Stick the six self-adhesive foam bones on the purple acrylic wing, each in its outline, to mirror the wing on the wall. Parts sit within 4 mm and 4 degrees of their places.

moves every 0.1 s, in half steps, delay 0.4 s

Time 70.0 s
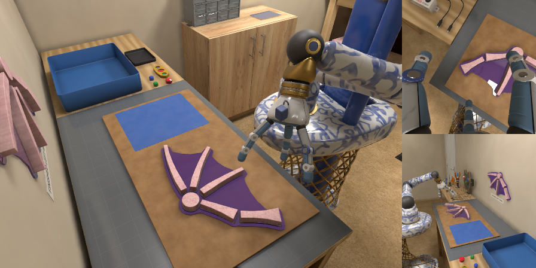C541 R539604353479585452448532579142t500418646i571541647m429541646e627582386

hold
hold
hold
hold
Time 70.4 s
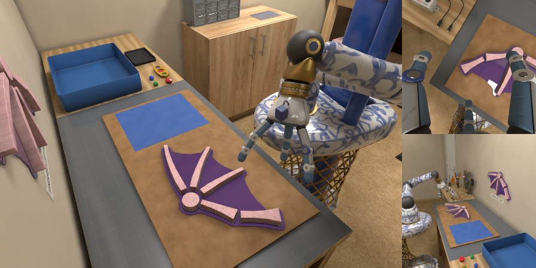C541 R539604353479585452448532579142t500417646i571541647m429541647e627582386

hold
hold
hold
hold
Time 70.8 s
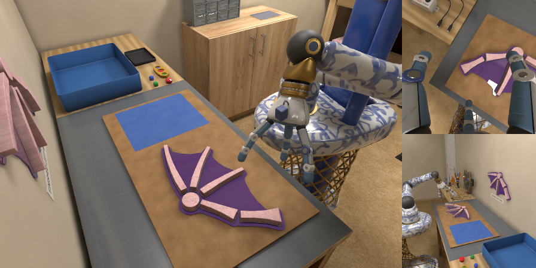C541 R539604353479585452448532579142t500417646i571541647m429541647e627582386

done
